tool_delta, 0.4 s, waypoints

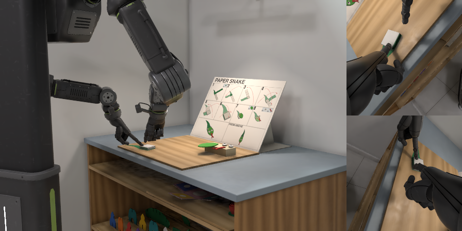R -76 331 1501, 6 98 -20, -28 21 94, 0, tips 22 70 73, 22 120 81, 5 34 54, -8 31 49, -20 31 46. L -219 359 1608, -31 94 -16, -85 -35 -40, 0, tips 22 -70 73, 24 -130 66, 4 -34 53, -8 -32 49, -20 -31 45. Base. Camera 381, 0 15 99, 100 1 0

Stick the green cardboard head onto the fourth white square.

R500500500500500500516t493462529i493483516m500501504r500501502l501500501 L500501507494500499500t500500500i498509516m500500500r500500500l500500500 B500500500
